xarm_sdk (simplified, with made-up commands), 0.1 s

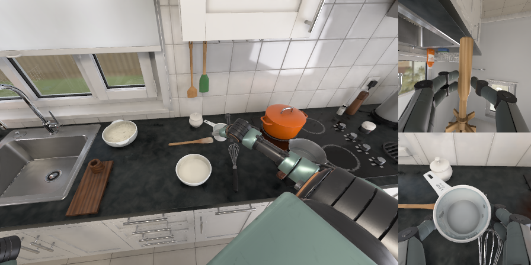R 552 -509 118, 65 -29 -70, -40 -92 1, 70, tips 0 -47 145, 12 41 146, -12 39 146. L 653 449 164, 74 62 -24, -64 77 0, 17, tips 0 17 145, 12 -17 146, -12 -17 146. Base. Head -36 44. Camera 121 -50 712, 58 -42 -69, -59 -81 0
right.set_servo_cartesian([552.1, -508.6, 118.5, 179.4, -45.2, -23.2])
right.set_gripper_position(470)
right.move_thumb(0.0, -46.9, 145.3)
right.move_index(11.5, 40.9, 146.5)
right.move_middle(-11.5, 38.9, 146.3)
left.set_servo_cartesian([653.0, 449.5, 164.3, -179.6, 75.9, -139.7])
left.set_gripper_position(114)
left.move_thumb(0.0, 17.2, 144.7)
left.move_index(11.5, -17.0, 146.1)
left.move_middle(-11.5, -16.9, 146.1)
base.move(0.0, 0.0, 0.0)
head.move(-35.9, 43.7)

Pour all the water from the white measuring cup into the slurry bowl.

right.set_servo_cartesian([537.8, -467.7, 122.8, 179.8, -45.2, -19.6])
right.set_gripper_position(372)
right.move_thumb(0.0, -12.6, 137.8)
right.move_index(11.5, 10.9, 140.4)
right.move_middle(-11.5, 10.9, 140.2)
left.set_servo_cartesian([652.7, 449.7, 164.5, -179.5, 75.8, -139.6])
left.set_gripper_position(15)
left.move_thumb(0.0, -11.5, 129.7)
left.move_index(11.5, 6.7, 135.5)
left.move_middle(-11.5, 8.9, 133.3)
